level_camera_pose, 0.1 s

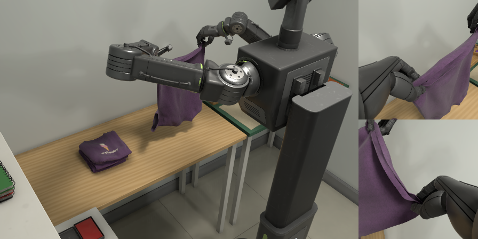R 125 717 1533, -23 91 33, -93 -31 21, 0, tips 14 37 103, 16 49 106, 3 47 105, -10 41 102, -23 43 92. L -47 752 1378, 42 87 24, 37 8 -92, 0, tips 13 -34 103, 16 -46 105, 3 -45 104, -10 -42 103, -23 -44 92. Base. Camera 1181, 2 59 81, 100 -3 0
R531679633477591533407469521000t500500500i500500500m500500500r500500500l500500500 L488688594542587524537508408000t500500500i500500500m500500500r500500500l500500500 B500500500

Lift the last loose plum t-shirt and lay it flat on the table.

R535681632474594522410469531000t500515493i500486495m501495498 L489685595529593521534511406000t502484493i500510496m500503499r500499500l500499500
